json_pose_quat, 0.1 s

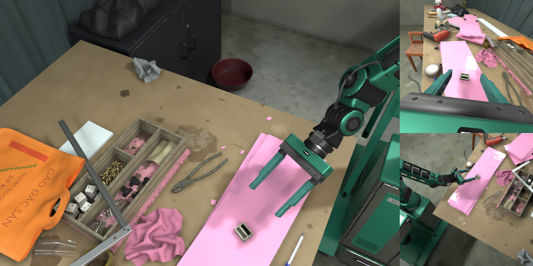R 678 -462 938, 74 -36 -56, -44 -90 0, 87. Camera 1138 -364 1765, -53 -33 -78, -49 87 -4
{"arm": {"position": [0.678, -0.462, 0.938], "rotation": [0.104, 0.862, -0.199, 0.455], "gripper": 0.087}}

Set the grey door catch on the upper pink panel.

{"done": true}
